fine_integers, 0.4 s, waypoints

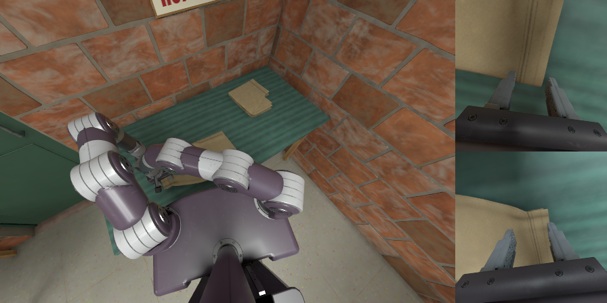R 319 251 856, 1 -1 -100, -30 95 -1, 53. L 456 315 828, 4 -8 -100, -31 95 -8, 51. Base. Camera 5 -12 1653, 45 -11 -89, -24 -97 0
31883,25072,85622,-4771,30989,-130,5335,45559,31531,82773,-4922,30765,-1271,5089,0,0,0

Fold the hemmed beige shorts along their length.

31440,26900,82712,-5037,30812,-1045,5335,45582,31493,82064,-5040,30765,-1267,5089,3,2,0
